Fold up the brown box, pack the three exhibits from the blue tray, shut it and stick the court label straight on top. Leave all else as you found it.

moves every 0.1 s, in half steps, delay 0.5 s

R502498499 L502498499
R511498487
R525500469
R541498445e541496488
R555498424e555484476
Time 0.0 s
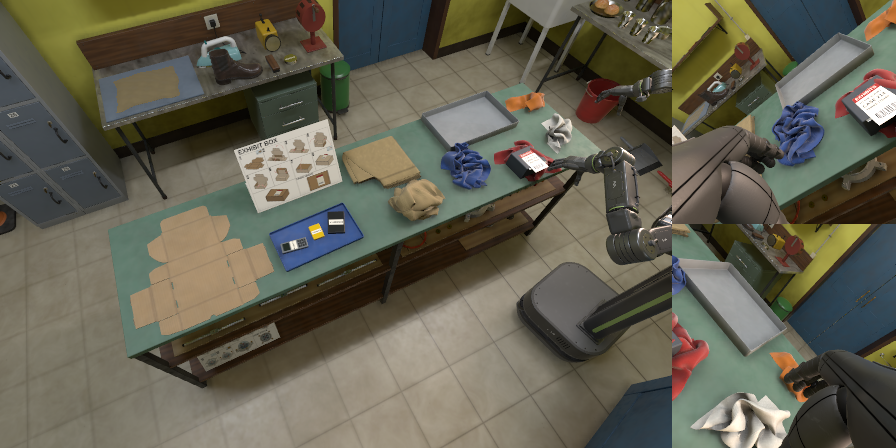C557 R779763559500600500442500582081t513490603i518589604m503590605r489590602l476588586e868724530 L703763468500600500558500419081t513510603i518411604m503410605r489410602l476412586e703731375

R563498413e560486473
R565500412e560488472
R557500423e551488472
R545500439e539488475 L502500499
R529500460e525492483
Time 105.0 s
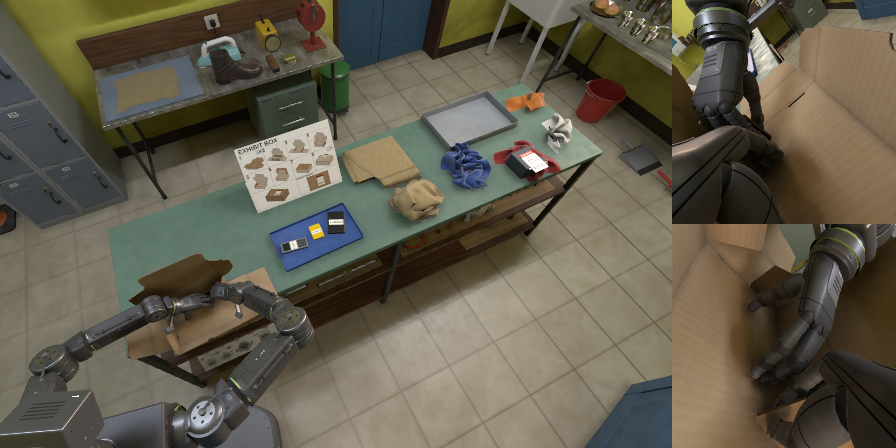C557 R379833380484594529402482506000t513533602i517542604m503543604r490547600l477549591e460761328 L360835365502600502416503445081t513508603i518411604m503410605r489410602l477412585e283778307

hold
Rt505521491i499481489
hold
hold
Lm501512501
hold
hold
Lm502512502
hold
hold
hold
Rt504520490i499480488
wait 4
Lm502512503
hold
hold
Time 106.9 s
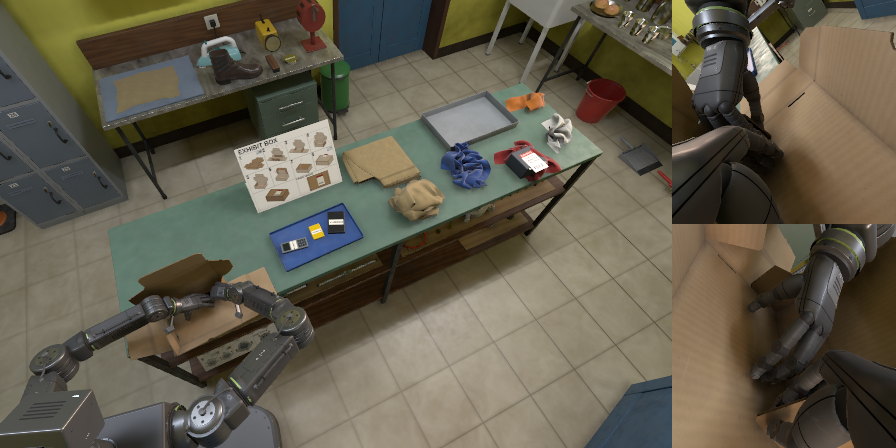C557 R379833380484594529402482506000t512532602i517541604m503543604r490547600l477549591e460761328 L360835365501600502416502445081t513508603i518411604m503410605r489410602l477412585e283778307

hold
hold
Rt504520492i499480488
hold
Lm501512502
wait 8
Ri499479487
hold
hold
hold
hold
hold
hold
hold
R498514501 L495514494
R498518501 L493504490496498505500
L490482485496492505500
Rt504526487i499486493m501494497 L488454477497486504500m502512501
L485416476498486501500t499502500m501505500
L483392475498490501500m499493499
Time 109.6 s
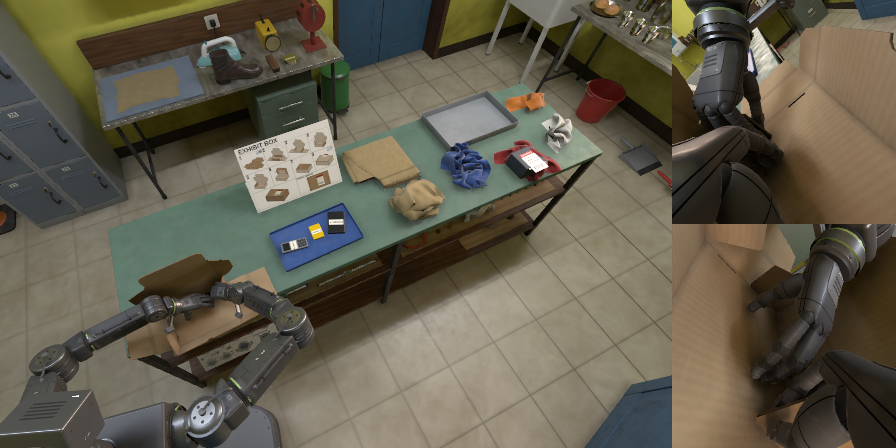C557 R379833380484594529402482506000t512532603i517541604m503543604r490547600l477549591e460761328 L360835365502600502416503445081t513508603i518411604m503410605r489410602l477412585e283778307

L480388479498494501500t498503500m499490499e459442499
L476400479500496500500m499491499e460446496
Re494498505 L465418480501496497500
L451432478504494494500
L426440470506490490500
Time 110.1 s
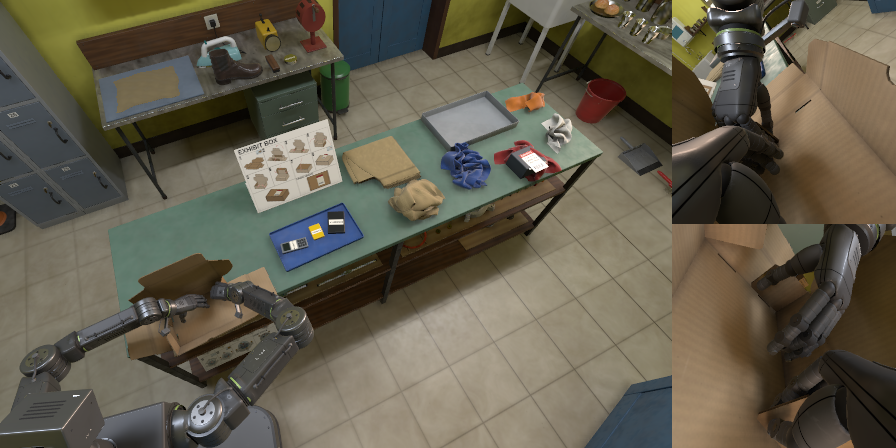C557 R379833380484594529402482506000t512534602i518543605m503544604r490547600l477549591e460761328 L358826362500600501420501440080t514508603i518411604m505421607r489410602l477412585e279775306

L405444464511486486500
L393446458512484485500
L389452456514482484500
L391464455519482484500
L392480452522478482500
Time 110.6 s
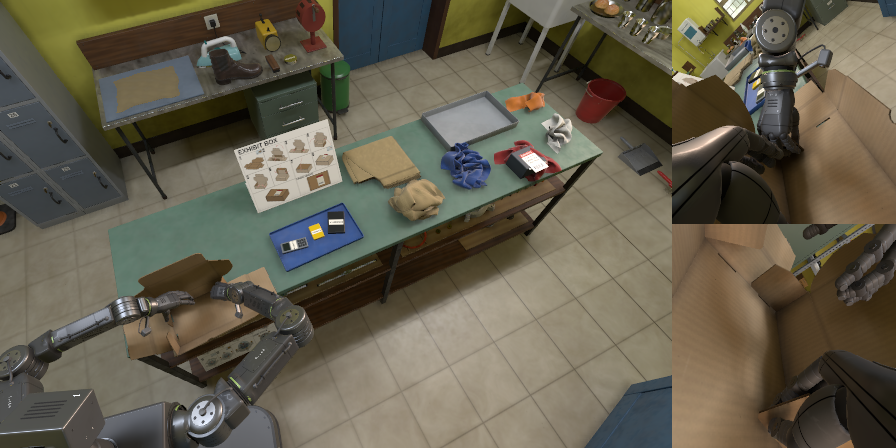C557 R379833380484594529402482506000t512534602i518543605m503544605r490547601l477549591e460761328 L351807357502600503423504436081t512511603i518411604m504411606r489410602l477412585e269765304

L382494446527472479500
L370504439535468475500
L365508435537466476500
L371510434537466476500
L396512443531472482500
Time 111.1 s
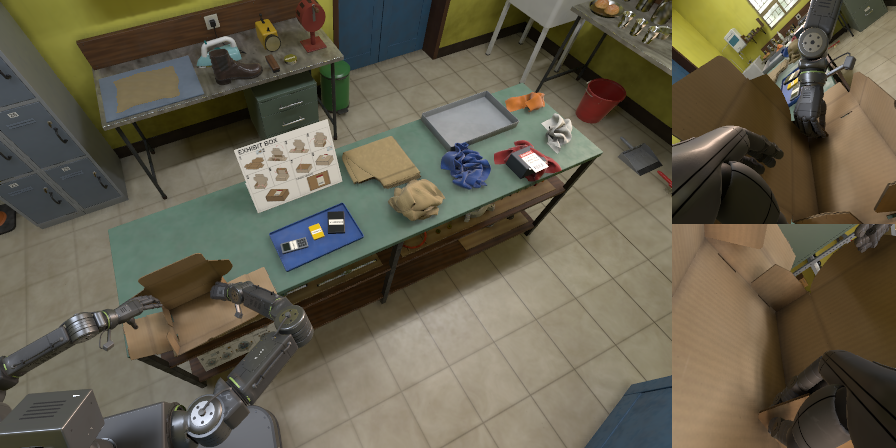C557 R379833380484594529402482506000t512534602i518543605m503544605r490547601l477549591e460760329 L328797349513598516433520429081t512511603i518411604m504411606r489410602l477412585e249763284

L424514454524480485500
L449524461518482491500
L464536465517480494500
L474548462521476493500
L483564455528468493500
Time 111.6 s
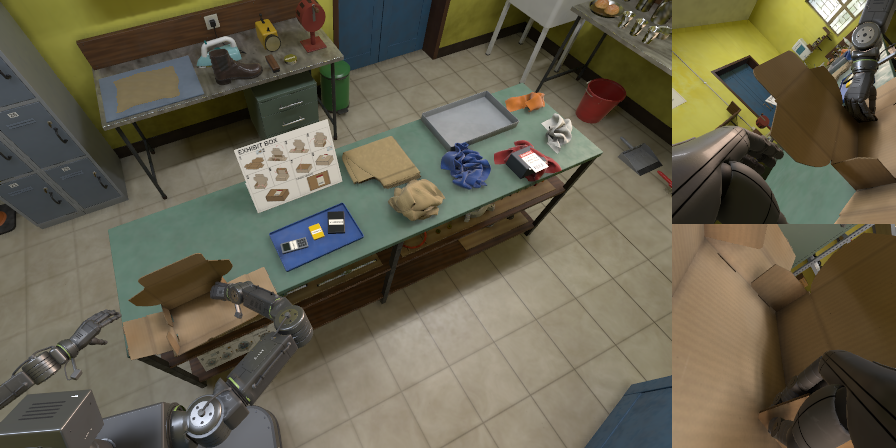C557 R378833380484594529402482506000t512534602i518543605m503544605r490547601l477549591e460760329 L301797338522587544458549424081t512511603i518411604m504410606r489410602l477412585e236761247

L491576448534464492500
L499580446534462492500
L507580449529466494500
L522576451521470496500
L541572452512474498500
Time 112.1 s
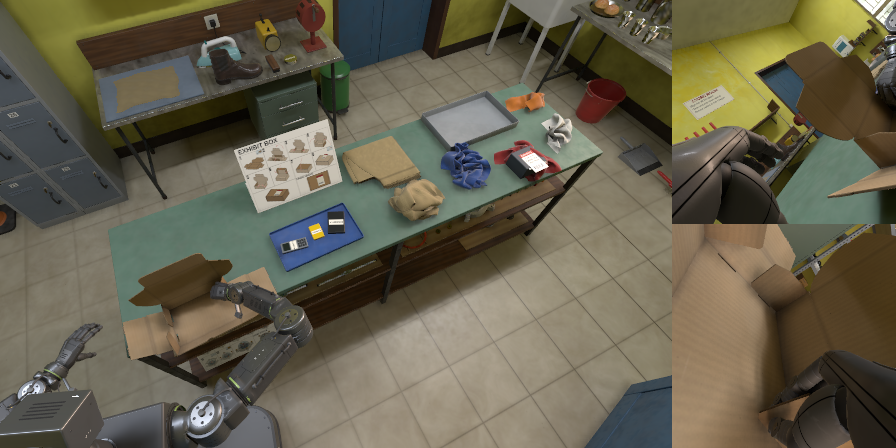C557 R379833380484594529402482506000t512534602i518543605m503544605r490547601l477549591e460760329 L290804330519577561475563427081t512511603i518411604m504410606r489410602l477412585e236757230

L558574452508478498500
L568572454506482499500
L568562462504486500500
L567546477503488501500
L567532495
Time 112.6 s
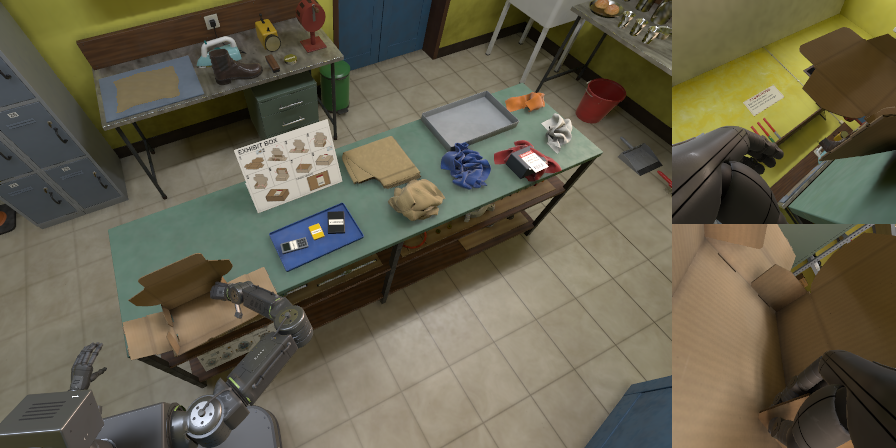C557 R379833380484594529402482506000t512534602i518543605m503544605r490547601l477549591e460760329 L291820320505562578496579438081t512511603i518411604m504410606r489410602l477412585e241772224

L569520507
L567510517
L557504518
L536502513
hold
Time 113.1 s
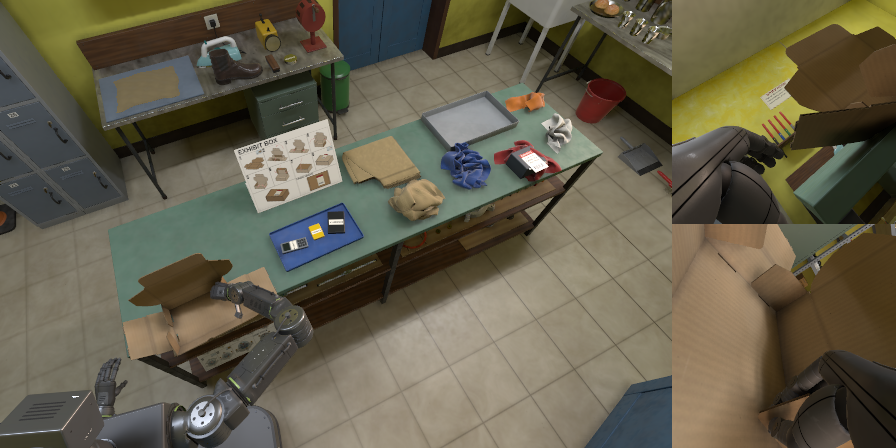C557 R379833380484594529402482506000t512534602i518543605m503544605r490547601l477549591e460760329 L304832311495558581504581442081t512511603i518411604m504410606r489410602l477412585e255792217

hold
hold
hold
hold
hold
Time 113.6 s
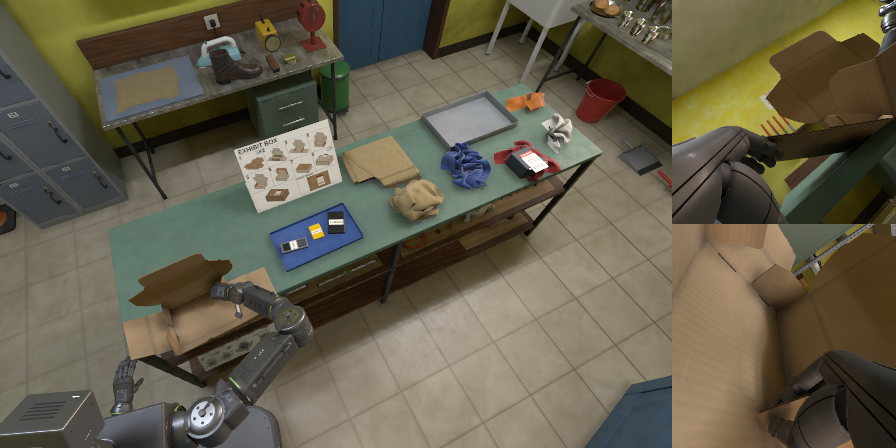C557 R379833380484594529402482506000t512534602i518543605m503544605r490547601l477549591e460760329 L315834314494558581504581442081t512511603i518411604m504410606r489410602l477412585e265803218

L498500501
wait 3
R502516499 L499500503
R502518499 L499496507
L508480512499500498500
L519462515498498496500
L533444521497496495500
L544436525496494493500
L552438527497492490500
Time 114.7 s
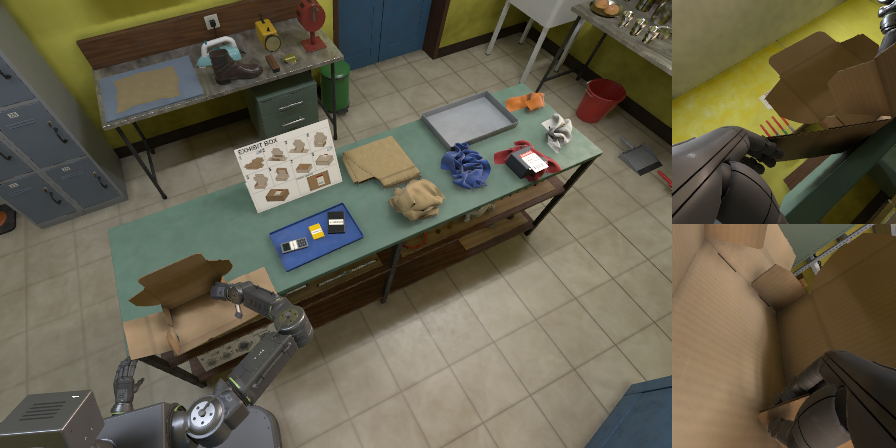C557 R379833380484594529402482506000t512534602i518543605m503544605r490547601l477549591e460760329 L315834314495558581504581442081t512511603i518411604m504410606r489410602l477412585e265803218

L555446528497488486500
L561464527500484478500
L567482529501480470500
L574498530501478463500
L576506530501474459500
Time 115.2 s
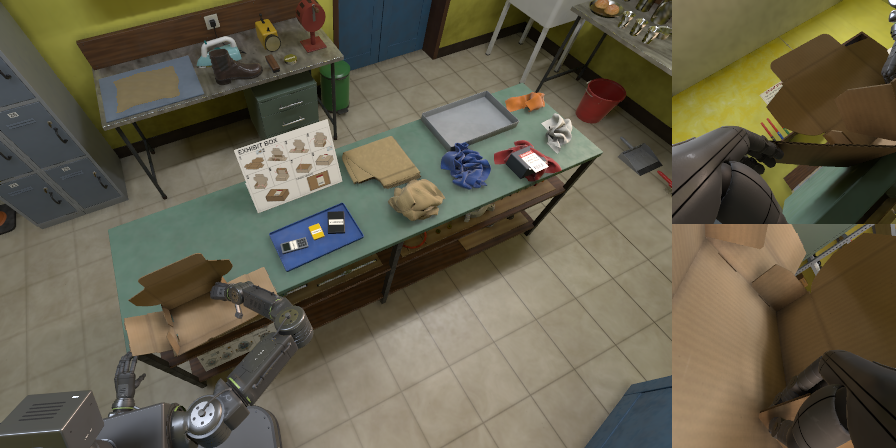C557 R379833380484594530402482506000t512535602i518543605m503545605r490547601l477549591e460761329 L320826317495560580507580440081t512511603i518411604m504410606r489410602l477412585e269806218

L577508532501472459500i501500500
L573506532501470463500
L556500530498478470500
L531496529494490476500e557508527
L505492531491502478500i501503501e518504522
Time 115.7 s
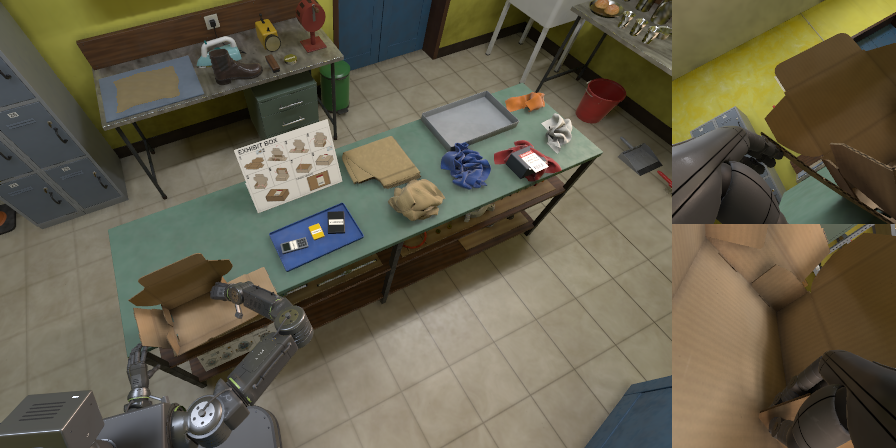C557 R379833380484594530402482506000t512535602i518543605m503545605r490547601l477549591e460761329 L333819323495562579528576442081t512511603i517411604m504410606r489410602l477412585e288817222

L487490536488510477500i501505501e496504522
L480488540490512480500i501506502e486504525
L477488543494510488500i502505502
L479490547496508497500i502505502
L481492546499504507500t501499500i502505501
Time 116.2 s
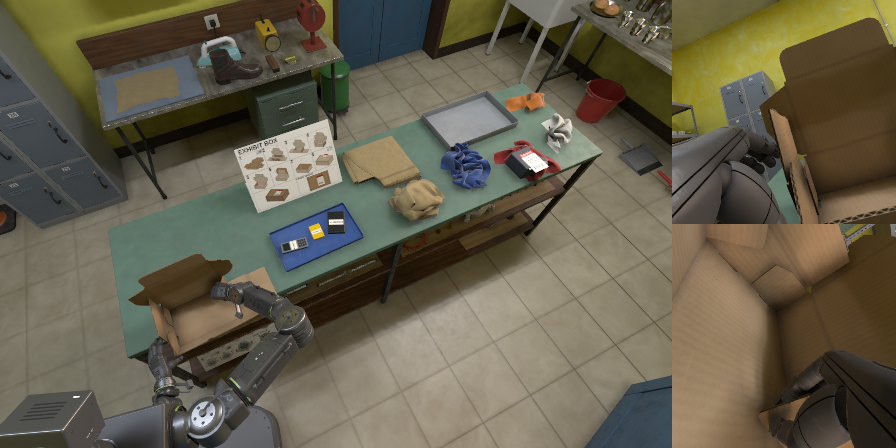C557 R379833380484594530402481506000t512535602i518543605m503545605r490547601l477549591e460761329 L347820329497563578557565450081t512511603i517409603m504410606r489410602l477412585e312822227

R499518498 L488496533
Li501504501
Lt501497501i501503501
Li501503501
L499502503t502497502
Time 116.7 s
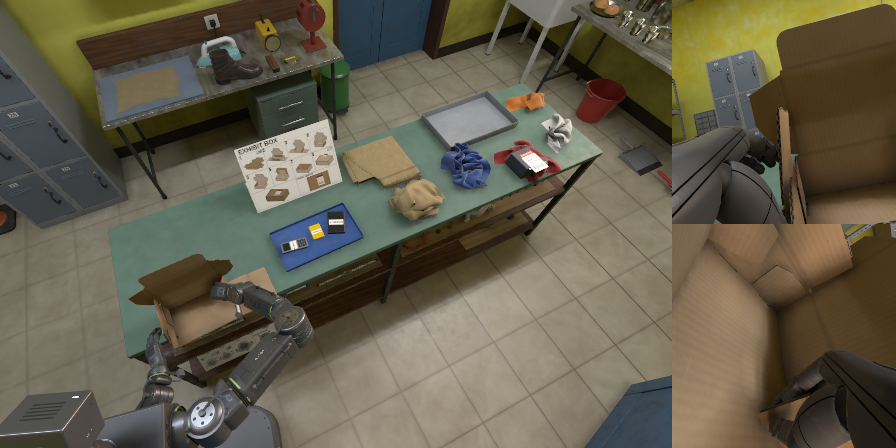C557 R379833380484594530402481506000t512535602i518544605m503545605r490547601l477549591e460761329 L344818337509567574560555442081t512512603i517416605m504410606r489410602l477412585e310823233

Li501501501
Lt502495501i501500500
Lt502495502i501499500
Li501498499
Lt503496501i501495498
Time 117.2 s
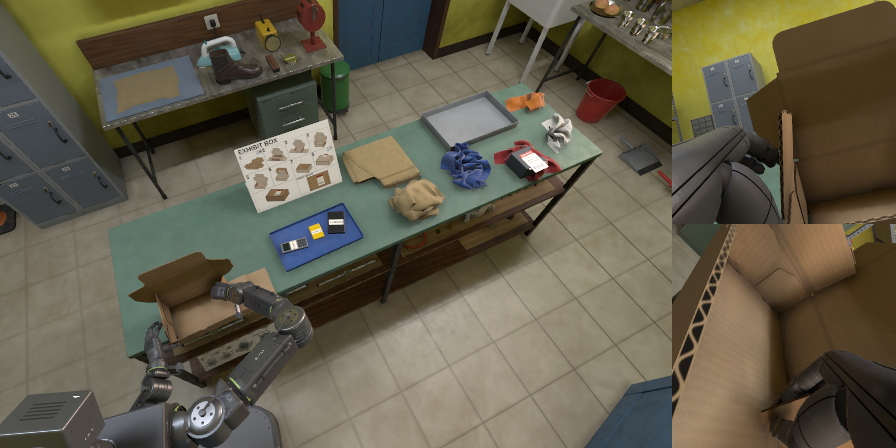C557 R379834380484594530402481506000t511535602i518544605m503545605r490547601l477549591e460761329 L342817340508567574558557442081t512512602i517420606m504410606r489410602l477412585e310824236

Lt502496501i502494498
R499520498 L500502504t502496501i502492497
R499522498 L497502508i502491497
R501524497 L495500512i502491497
L491500518i501492497
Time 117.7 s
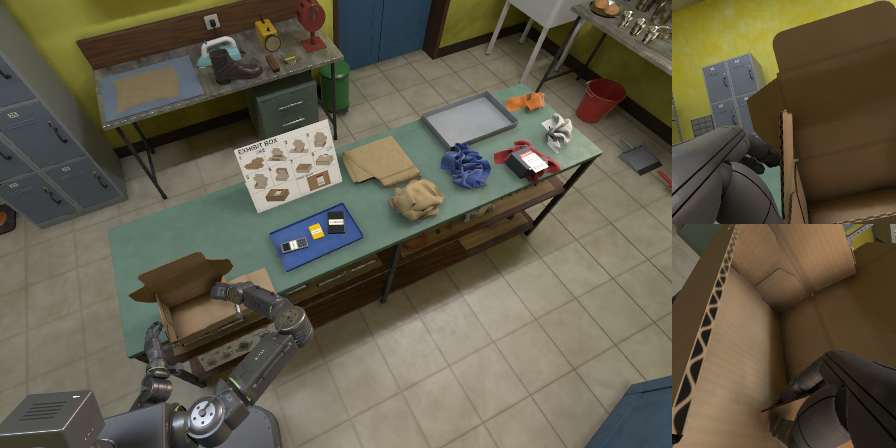C557 R379834380484594530402481506000t511535602i518544605m503545605r490547601l477549591e460761329 L342817340508567574558557442081t512511603i517420607m504410606r489410602l477412585e310824236

L491500518i501493497
hold
R498522496 L497502508t501495501i500495498
Lt501495501i500495498
hold
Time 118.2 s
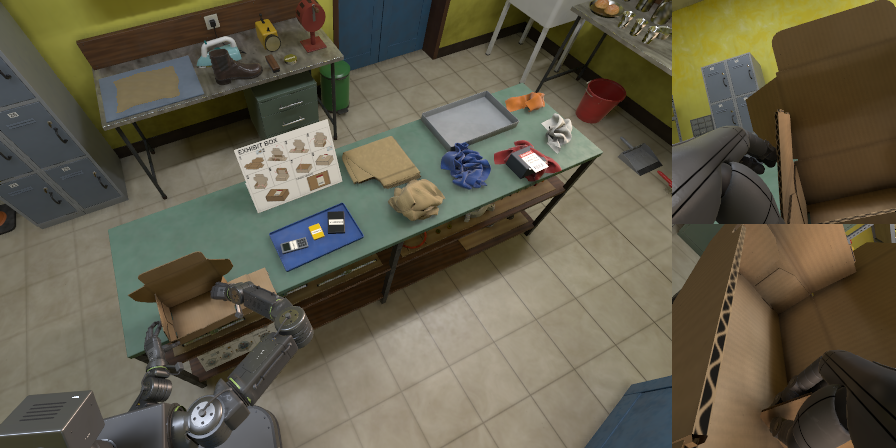C557 R379834380484594530402481506000t511535602i518544605m503545605r490547601l477549591e460761329 L342817341508567574558557442081t513510603i518414605m504410606r489410602l477412585e309824236

Li500498499
Lt502497500
Li500501500
hold
Lt503497501
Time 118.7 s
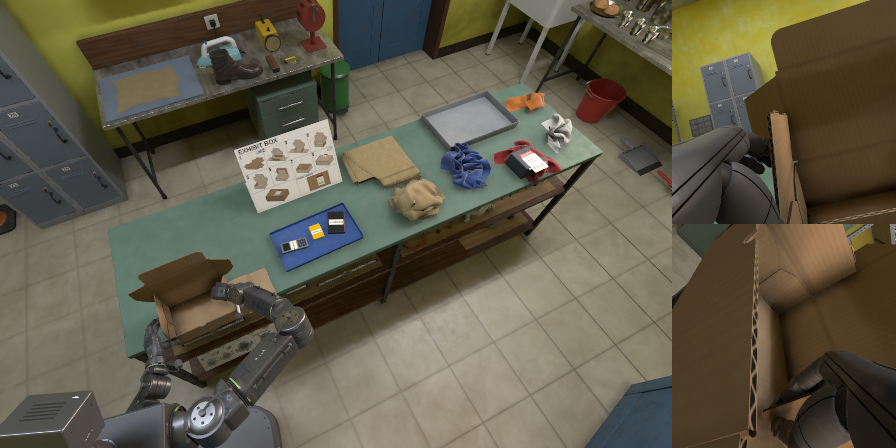C557 R379834380484594530402481506000t511536601i518545606m503545605r490547601l477549591e460761328 L341817343508567573558557442081t512510603i518409603m504410606r489410602l477412585e309824238

Li501500500
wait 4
Li501500500
hold
hold
hold
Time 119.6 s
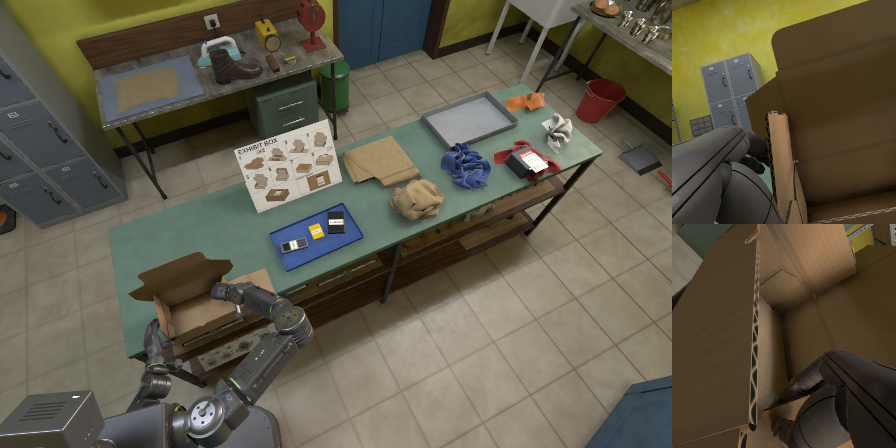C557 R379834380484594530402481506000t511536601i518545606m503545605r490547601l477549591e460761328 L341817343508567574558557442081t513510603i518410604m504410606r489410602l477412585e309824238

hold
Li500501501
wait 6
Li501502501
hold
hold
hold
Li501503501
hold
hold
hold
Li500502501
hold
hold
hold
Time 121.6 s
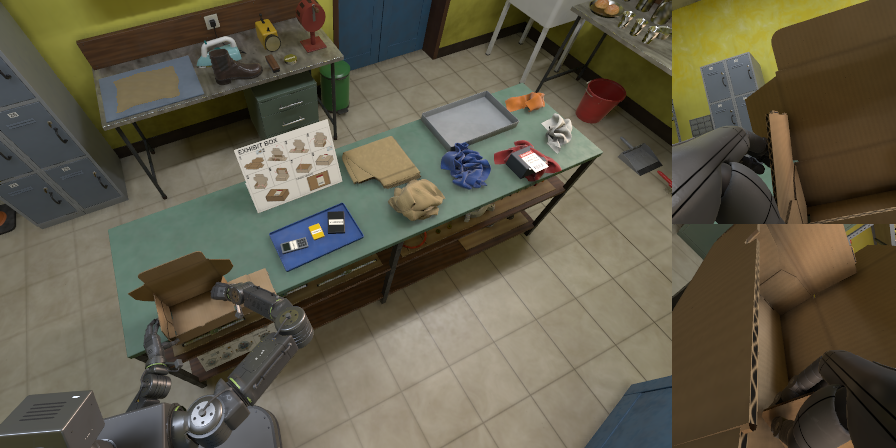C557 R379834380484594530402481506000t511536601i518545606m503545605r490547601l477549591e460761328 L341817343508567574558557442081t513510603i518411604m504410606r489410602l477412585e309824238

hold
hold
Lt501497501
hold
hold
Lt502496500
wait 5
Li501502501
hold
hold
hold
L496500506494508505500e472498519
L495502512485516510500
L498504519472520516500
L507508523463518515500t500498501
L518514527459518503500i502502501
L524520528461518491500t498498501
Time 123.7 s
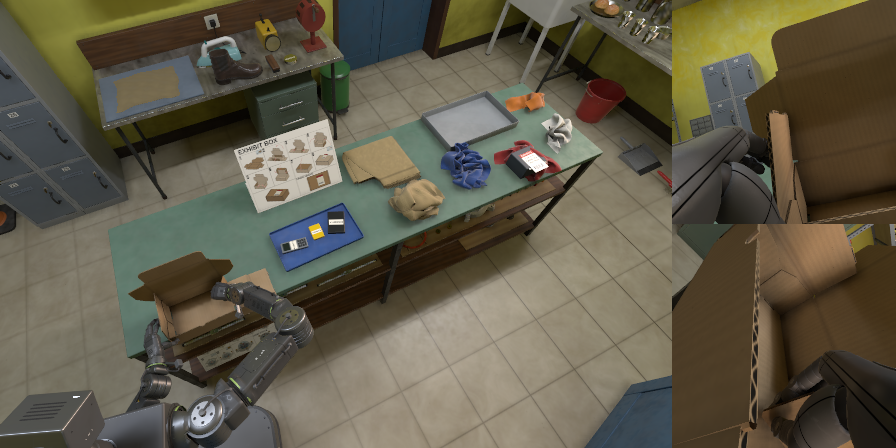C557 R379834380484594530402481506000t511536601i518545606m503545605r490547601l477549591e460761328 L341817343508567574558557442081t513509602i518411604m504410606r489410602l477412585e309824238

L528524528466516486500t499497500e509496552
L530522527471514492500i503504501
L527522522477516507500
L524524517483520524500m501507502
L516524510487528536500m501509502r502505502
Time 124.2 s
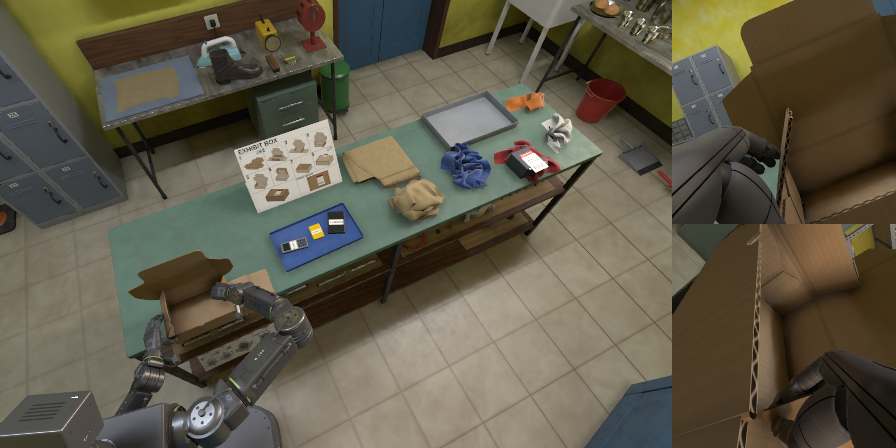C557 R379834380484594530402481506000t510536601i518545606m503545605r490547601l477549591e460761329 L342818346510580559547549426081t514509603i516410604m504410606r489410602l477412585e306823247

L509522504490532541500t502498501i500502501m501511503r503507502
L503520501491536539500i499499500m501512502r502508503
L498522496491536534500i498498499m501511502r502508502
L495528496491530522500m501510501
L495534494492524511500t498497500r501505501
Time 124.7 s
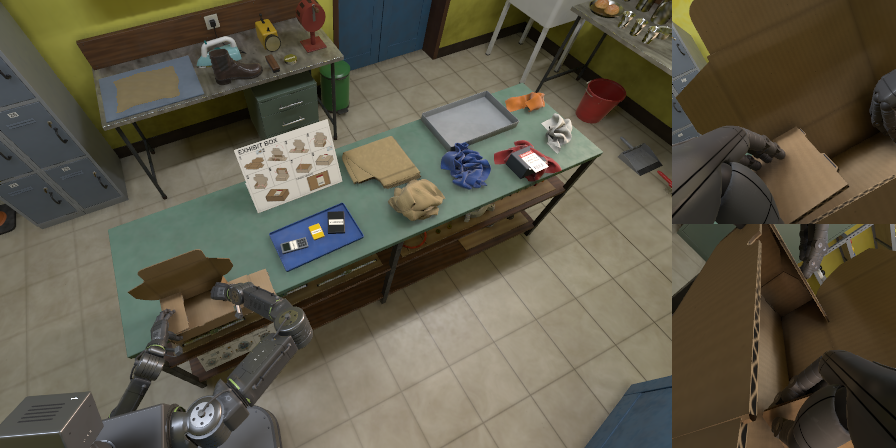C557 R379834380484594530402481506000t510536601i518545606m503545605r490547601l477549591e459761329 L347820349514589543538536415081t512508602i519413604m503403604r488404600l477412586e307822256

L494530496t497497500i500499500m500507501
L495522498r500504501
Lt496499500m500502501r499504502
hold
Lt496499500m500499501
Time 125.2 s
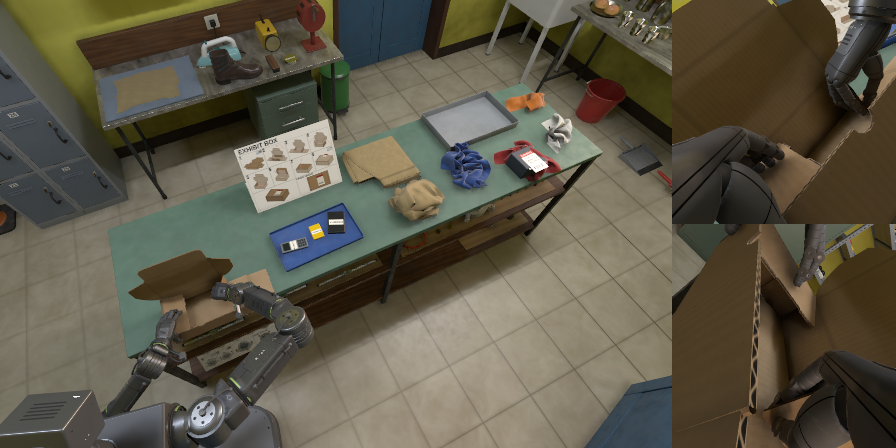C557 R379834380484594530402481506000t510536601i518545606m503545605r490547601l477549591e460761328 L348824349499593538507538408081t515509603i518412604m504411605r490410602l477412586e300821261

Lt496498500r499505501
Lm499498500
Lm499497499
Lm499496499r498505501
Lt496499500m500497499r498505502
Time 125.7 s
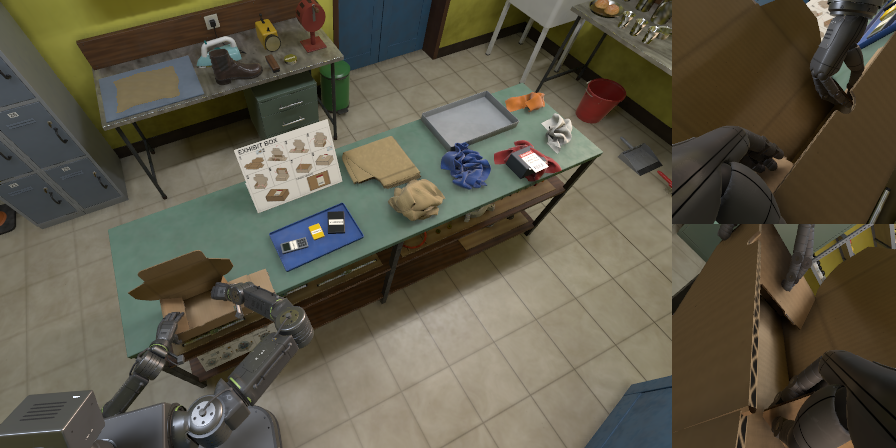C557 R379834380484594530402481506000t510536601i518545606m503545605r490547601l477549591e460761328 L348827348500593536501536407081t515508602i518411604m504415606r491410602l477412586e297820260

hold
hold
Lt496498500
hold
hold
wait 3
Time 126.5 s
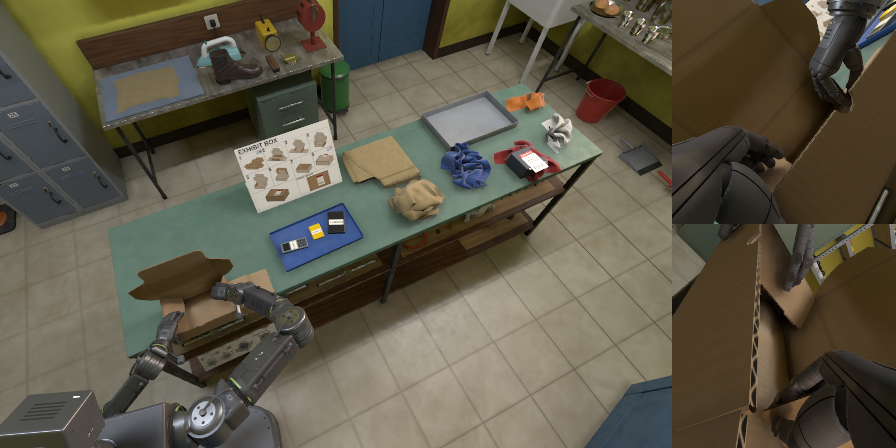C557 R379834380484594530402481506000t510536601i518545606m503545605r490547601l477549591e460761328 L348827348500593536501536407081t513508602i518411604m503410605r490410602l477412585e297820260

Lr499506501
hold
hold
hold
hold
Lr499505502
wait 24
Lr500505501
hold
hold
hold
hold
hold
hold
L492506488496516500500r499505502e464492500
L488506477492534502500
L485506472488548502500
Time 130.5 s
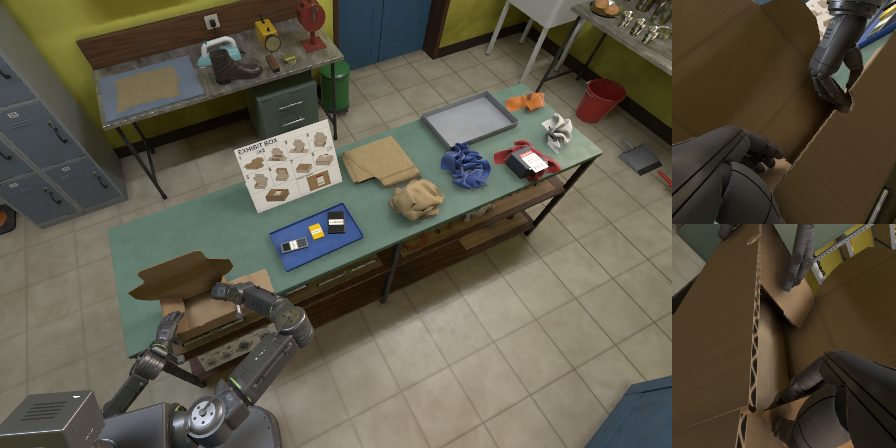C557 R379834380484594530402481506000t510536601i518545606m503545605r490547601l477549591e460761328 L348827348500593536501536407081t513508602i518411604m503410605r490410602l477412586e297820260

L483504475485552501500t500501501
L482502482481554503500t502504501r500508502
L480502492479556507500t503504501
L478500500476558510500r500508502
L477500507478558509500
L475502513482558509500
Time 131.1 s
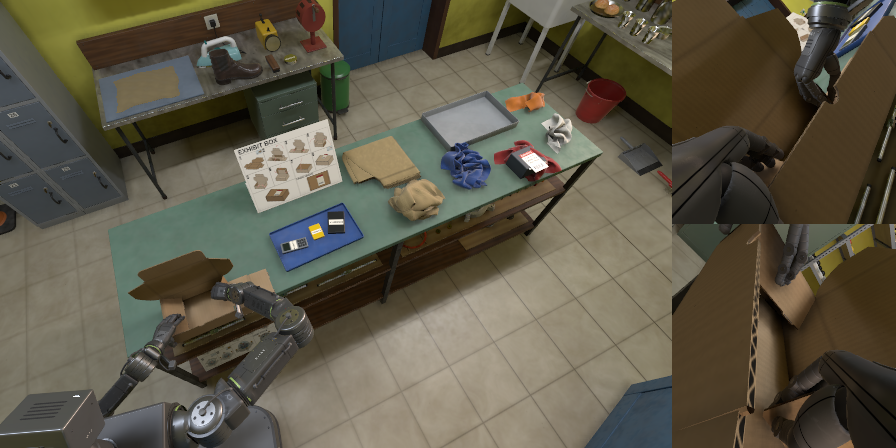C557 R379834380484594530402481506000t510536601i518545606m503545605r490547601l477549591e460761328 L347827345505595532482532407081t510506602i518411604m503410605r489408602l477412585e289818260

L475504517488560506500r501505501
L475506522491560505500
L475506526493560504500r500503501
L475508531494556505500r500502501
L476510532496548505500t500499501i500502501m500502500r499503500l500502501
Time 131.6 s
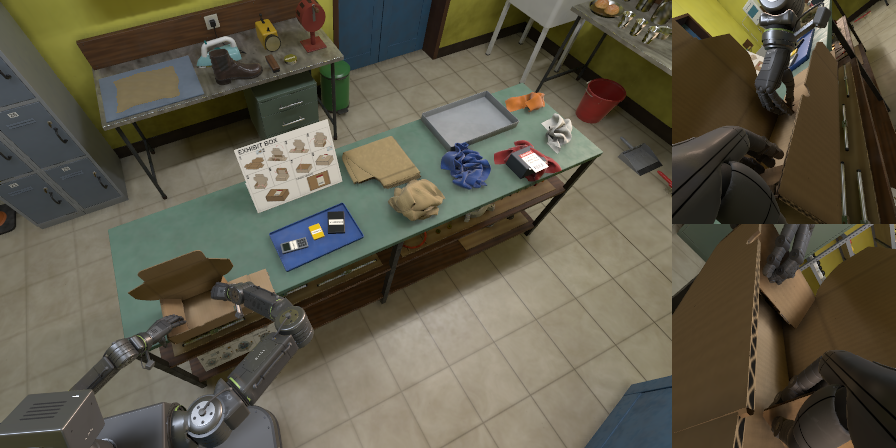C557 R379834380484594530402481506000t510536601i518545606m503545605r490547601l477549591e460761328 L343827343509598515444517419081t513510603i518411604m503410605r489412603l477412586e273808269

L482510527497532504500
L490508521497518504500t500496501i500504501m500501500r499500500
L497506513t500492502i500507502m500502500r500501500l500504503
L502504508r500500499
L503504505499500503500t500494501i499507501m500503500r500499500l500504502
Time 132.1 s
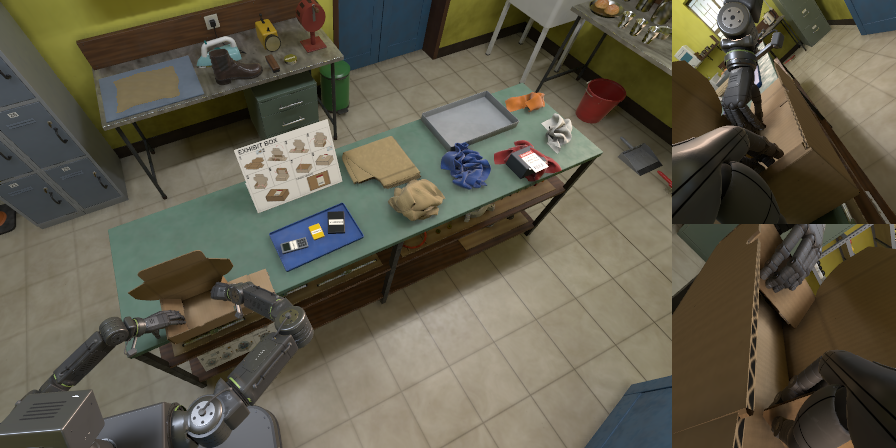C557 R379834380484594530402481506000t510536601i518545606m503545605r490547601l477549591e460761328 L338828348509599506414510450081t513510603i518411604m503410605r490413603l477412586e266797279

L504504507t500497501i499506501r500500499l500503501
L504502507499498503500t500498501i499505501m500502501r500501500l500502501
L505502506t500498501i499505501m500502501r500501500l500502501
L505502506499500503500m500502500r500502500
L505502506499500503500r500501500
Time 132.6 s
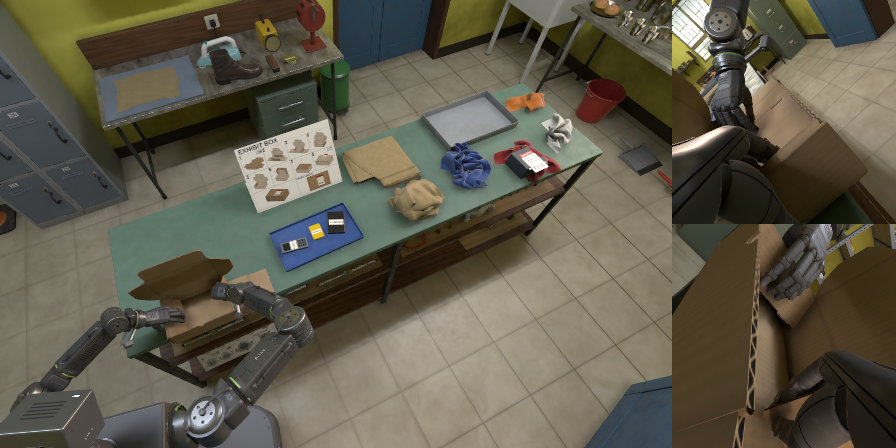C557 R379834380484594530402481506000t510536601i518545606m503545605r490547601l477549591e460761328 L337829351508600504409509460076t513503605i518415606m504413605r490415602l477417588e268794284

L504502507i500503500
L505504504499500503500t500499500i500503500r500501500
L503506505497500504500
L503508505497500504500m500501500
L503510505496500506500t500499500i500503500r500501500l500501501
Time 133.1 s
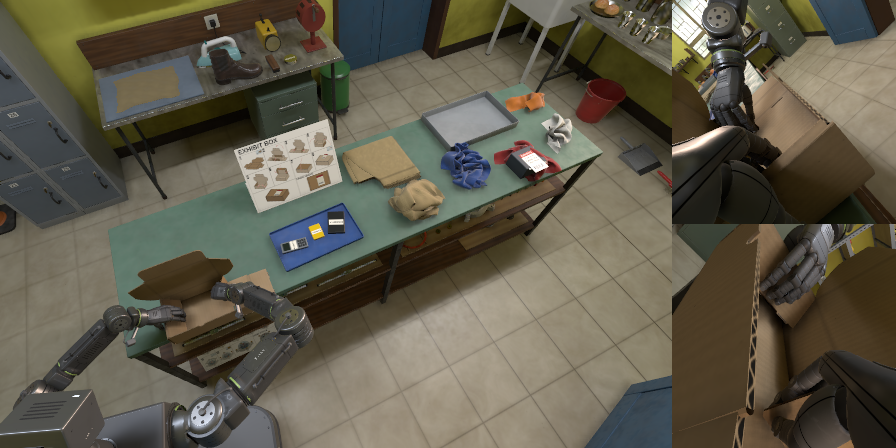C557 R379834380484594530402481506000t510536601i518545606m503545605r490547601l477549591e460761328 L338829353506600503409507460069t513499606i518419606m504416606r490415602l477420590e269794285

L501512506497500508500r500501500
L498514505m500501500r500501500
L496514502498500505500t500499500i500503500m500501500r500502500
L495512498t500498500m500502500
L492512497t500496500i499505500r500502500
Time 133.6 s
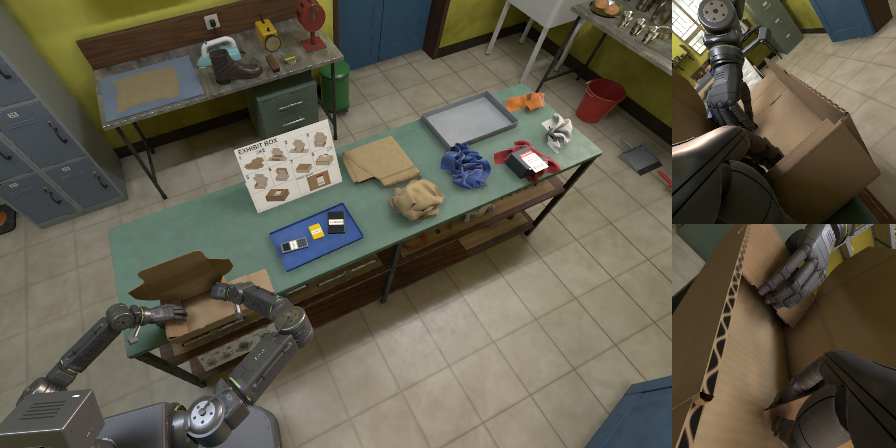C557 R379834380484594530402481506000t510536601i518545606m503545605r490547601l477549591e460761328 L339830354504600502409505460066t513498606i518421606m504417605r490417602l477421590e271794287

L492512497t500495500i499506500m500502500r500502500l500501500
L492510497t500494500i500507500m500502500r500502500
L492508497t500494499i500507500m500503500r500502500
L491504496t500494499i500508500m500504500r500503500l499500500
L489502497t500492499i500508500m500505500l499500500
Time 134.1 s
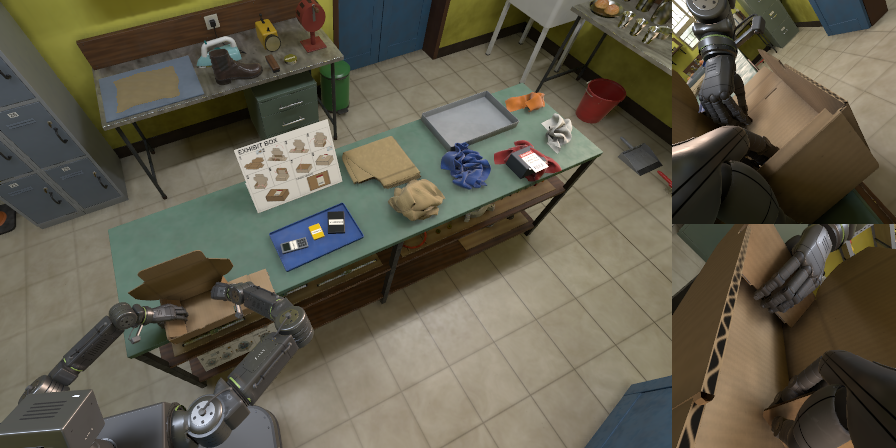C557 R379834380484594530402481506000t510536601i518545606m503545605r490547601l477549591e460761328 L339832354500600501408500460063t513496606i518422606m504419605r490419602l477423591e272794288

L491502496t500490498i500511500m500507500r500503500l499503500
Lt501487497i500515499m500510499r500503500l500506499
Lt501486496i499518498m500511499r500503500l500508499
L497498499t501488496i499518497m500510499r500503500l500507498
Lt501488496i499517497m500509499r500503500l499506499
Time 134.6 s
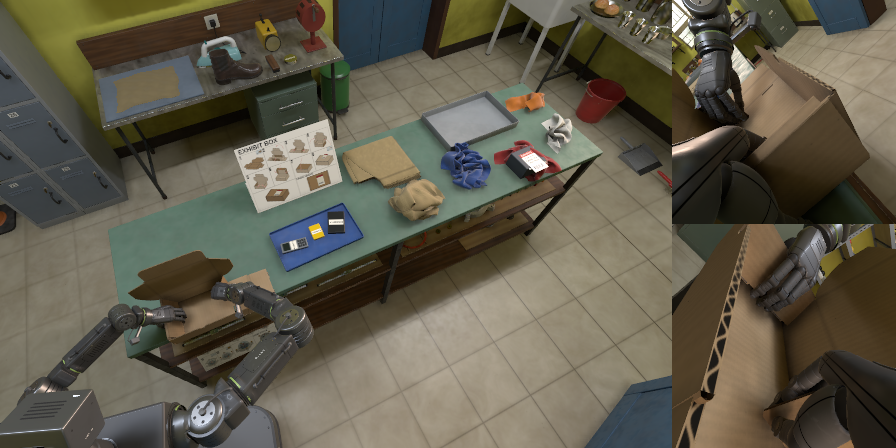C557 R379834380484594530402481506000t510536601i518545606m503545605r490547601l477549591e460761328 L337834354500600500408500460050t513487606i518427605m504423605r490422602l477427592e271794287

Lt501486495i500511498m500508499r500503500l500506500
Lt501485495i500509499m500507499r500504500l500506500
Lt501484494i500508499m500506500l500505500
Lt501482493i500508498m500505499r500504500l500505500
Lt502480491i500509497m500505499r500504500l500504500
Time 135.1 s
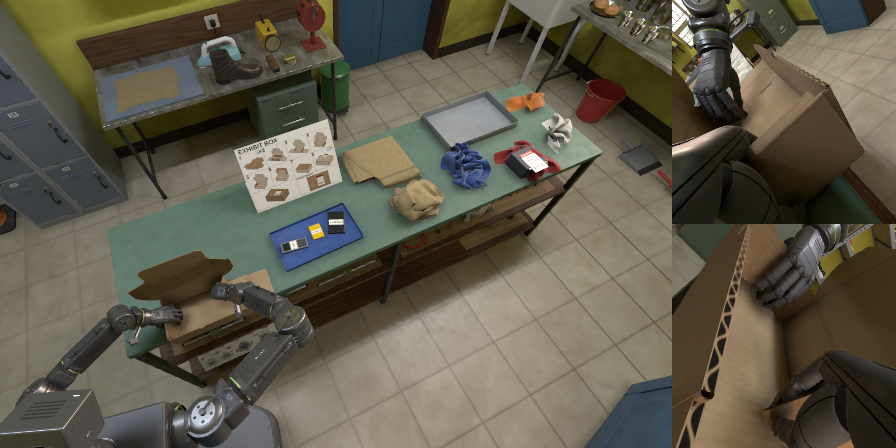C557 R379834380484594530402481506000t510536601i518545606m503545605r490547601l477549591e460761328 L336834353500600500408500460020t514473602i517443604m504437604r490427602l477438592e270794287

Lt502478490i500509497m500505499r500504500l500504500
Lt502478489m500504499r500504500l500503500
Lt502476488i499510497m500504499r500504500l500503500
Lm500503500r500504500
Lt502475487i499511496r500504499l500502500
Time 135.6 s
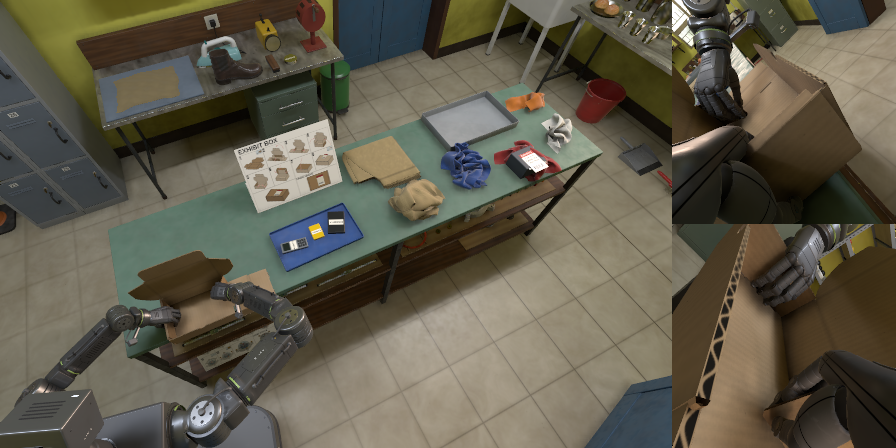C557 R379834380484594530402481506000t510536601i518545606m503545605r490547601l477549591e460761328 L335834353500600500408500460008t514469602i517450604m504446604r490431602l477445592e270794286

Lm500503499r500504499
Li500510496r500504500
Ll501502500
Lr500502500
Lr500503500
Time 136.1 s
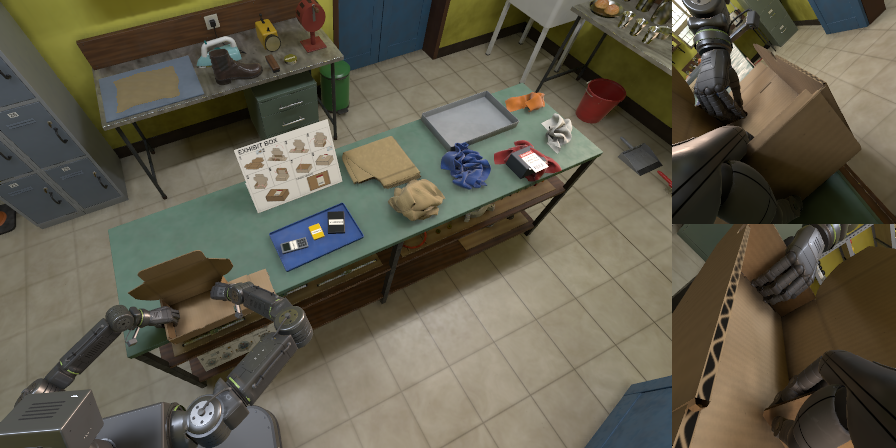C557 R379834380484594530402481506000t510536601i518545606m503545605r490547601l477549591e460761328 L335834353500600500408500460004t514468602i517452604m504451603r490438602l477450592e270794286

Ll500501499
Lr500503500
Lr500503500
Li499510497
Lr500503499
hold
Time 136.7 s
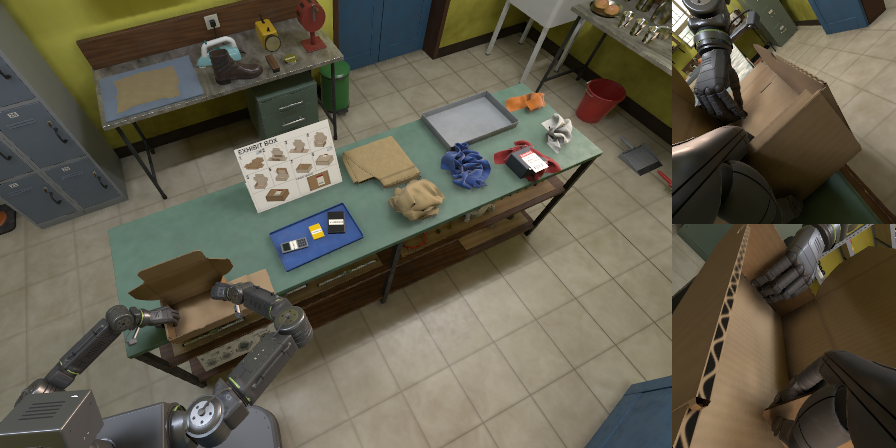C557 R379834380484594530402481506000t510536601i518545606m503545605r490547601l477549591e460761328 L335834353500600500408500460004t514468602i518452604m504451603r490444601l477451592e270794286

Lr500502500
hold
Lt501481491i500507497m500502499
L506502504t500487495i500504499m500501500
L506504504t500492497i500502499m500499500
Lt499495499i501500500
Lt499497499i500499500r500499500
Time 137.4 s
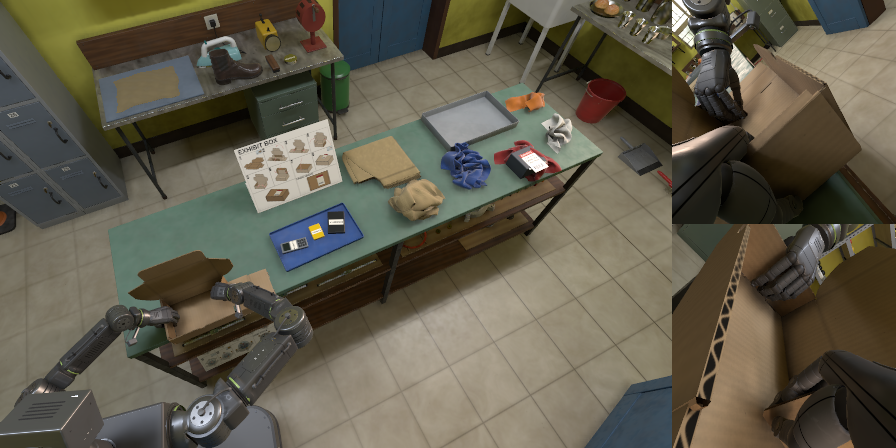C557 R379834380484594530402481506000t510536601i518545606m503545605r490547601l477549591e460761328 L335834353500600500408500460004t514468602i517452605m504451603r490449601l477451591e270794286

Lt499497499m500498501
Lt499497499
Lt499497499m500498501r500499501
Lt499498500
Li500499500
Ll499500500
Lt500496499i500500501r500501500
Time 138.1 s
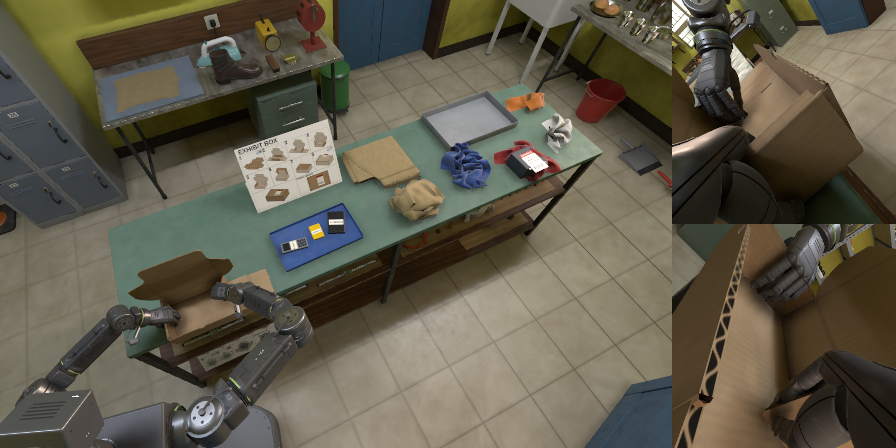C557 R379834380484594530402481506000t510537601i518545606m503546605r490547601l477549591e460761328 L336834353500600500408500460009t513472603i518450605m503449604r490448601l477452591e270794287

Li500501500
Lt500498500
Lt500501500i500500499r500499500l501500500
Li500498500m500499500r500498500l500499500
Lt500502500i500497500m500498500r500497500l500498500
Lt500502500i500496500m500497500r500496500l500497500
Lt500503500i500496500m500497500l500497500
Li500497500m500499500
L500500500t500501500m500501500
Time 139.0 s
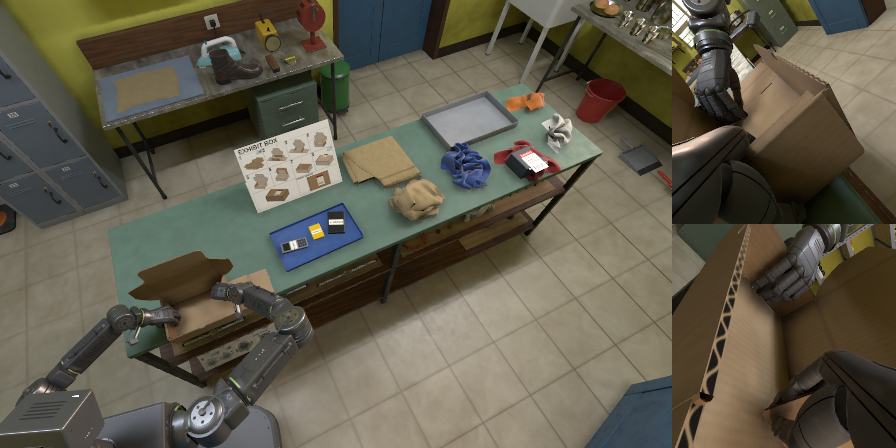C557 R379834380484594530402481506000t510537601i518545606m503546605r490547601l477549591e460761328 L336835353500600500408500460012t513474604i518450605m503448604r490448602l476451591e270794287

L500482500t500503500i500493500m500497500r500496500l500494500
L500456500t500501500i500495501m500499501r500499500l500494500
L498430501t500506500i500493500m500493500r500494500l500490500
L498416501t500502500i500499500m500497500r500499500l500496500
L494420496504498494500t500506500i500496500m500492500r500495500l500493500
